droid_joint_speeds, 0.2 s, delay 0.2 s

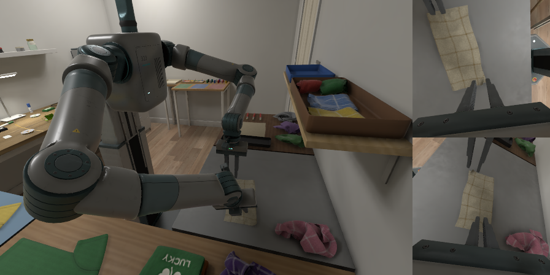R joints 58 59 -91 102 -89 38 -67, 547 -248 812, 14 54 -83, 97 10 23, 11. L joints 75 8 -110 100 -110 71 8, 472 -47 804, 0 0 -100, -100 -1 0, 28. Torso joints 792. Camera 591 -769 1377, -27 85 -46, 96 28 -5

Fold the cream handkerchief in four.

[-0.39, 0.27, 0.03, 0.34, -0.12, -0.73, -0.52, 0.87, 0.01, -0.03, 0.03, -0.04, 0.04, 0.02, 0.02, 0.67, 0.000]
